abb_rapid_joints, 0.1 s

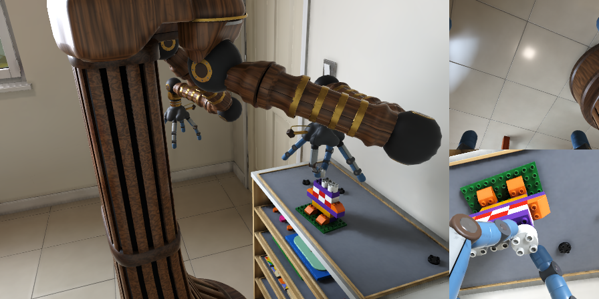R joints 53 75 -103 132 70 -91 53, 483 -160 173, 1 0 -100, 89 46 0, 27, tips 0 -23 179, 138 0 165, 0 24 179, -138 0 165. L joints 10 43 92 104 -44 -99 38, 250 730 15, 0 0 -100, 86 -50 0, 195, tips 0 110 179, 110 0 179, 0 -110 179, -110 0 179. Torso joints 413. Base. Camera -238 -1031 767, 36 83 -42, 91 -41 -4
T_ROB_R: MoveAbsJ [53.3,74.7,-102.8,132.0,69.7,-91.0,52.9], vmax, fine, tool0;
T_ROB_R: g_MoveTo 27.5;
T_ROB_R: Set_thumb [0.0,-23.3,179.5];
T_ROB_R: Set_index [138.0,0.2,164.5];
T_ROB_R: Set_middle [0.2,23.8,179.4];
T_ROB_R: Set_ring [-138.0,-0.1,164.5];
T_ROB_L: MoveAbsJ [10.4,43.5,92.2,104.1,-44.2,-98.9,37.9], vmax, fine, tool0;
T_ROB_L: g_MoveTo 195.4;
T_ROB_L: Set_thumb [0.0,109.7,178.8];
T_ROB_L: Set_index [109.8,0.0,178.8];
T_ROB_L: Set_middle [0.0,-109.8,178.8];
T_ROB_L: Set_ring [-109.8,0.0,178.8];
Set_torso [413.2];
Set_base [0.0,0.0,0.0];

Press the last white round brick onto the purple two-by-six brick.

T_ROB_R: MoveAbsJ [53.4,73.9,-103.9,131.5,68.8,-90.5,52.5], vmax, fine, tool0;
T_ROB_R: g_MoveTo 12.7;
T_ROB_R: Set_thumb [0.0,-19.0,177.6];
T_ROB_R: Set_index [138.3,0.2,164.7];
T_ROB_R: Set_middle [0.2,17.2,176.8];
T_ROB_R: Set_ring [-138.3,-0.1,164.7];
Set_base [0.0,-0.1,0.0];
